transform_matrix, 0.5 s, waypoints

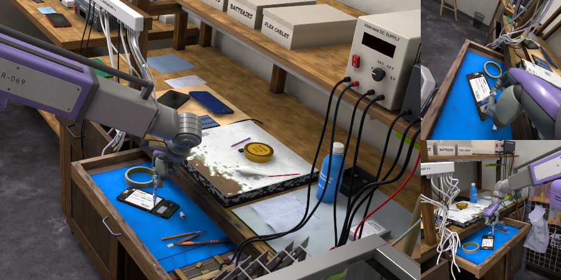R 449 339 87, -9 -16 -98, -42 90 -11, 0, tips 18 39 103, 19 56 103, 7 33 70, -8 29 64, -17 31 56. Camera 773 -900 934, -14 87 -48, 97 21 10
matrix: -0.901 -0.424 -0.090 0.449 -0.407 0.899 -0.160 0.339 0.149 -0.108 -0.983 0.087; gripper: 0.000; thumb: 0.018 0.039 0.103; index: 0.019 0.056 0.103; middle: 0.007 0.033 0.070; ring: -0.008 0.029 0.064; little: -0.017 0.031 0.056

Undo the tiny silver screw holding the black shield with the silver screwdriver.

matrix: -0.829 -0.555 -0.067 0.449 -0.538 0.825 -0.172 0.339 0.150 -0.107 -0.983 0.085; thumb: 0.021 0.058 0.088; index: 0.023 0.041 0.093; ring: -0.008 0.028 0.063; little: -0.016 0.031 0.057
